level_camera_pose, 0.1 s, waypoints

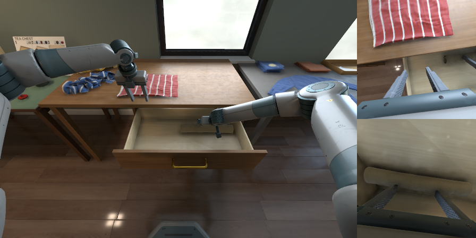R 194 660 602, 0 82 57, -100 0 0, 128. L -206 428 576, 0 97 24, 100 0 -1, 64. Base. Head 0 45. Camera 1328, 0 71 70, 100 0 0
R549665401500582557400500500128 L448607394500597524600500499064 B500500500 E500500

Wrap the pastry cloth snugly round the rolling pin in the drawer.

R549665404500582557400500500128 L448607394500597524600500500064 E500495
